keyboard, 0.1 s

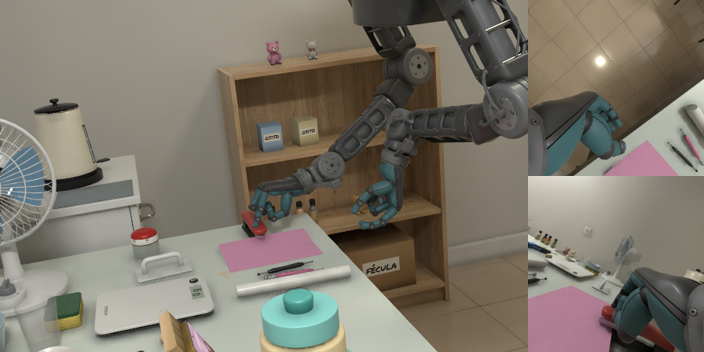R -67 517 1435, -51 79 -34, -77 -60 -23, 0, tips 21 44 80, 16 58 127, 6 44 74, -10 40 66. L 160 500 1367, -88 46 -14, -46 -89 -7, 25, tips 15 -27 124, 24 -67 125, 7 -67 125, -10 -40 66. Base. Camera 583, -3 27 96, 99 11 0

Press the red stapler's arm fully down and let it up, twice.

R> r4
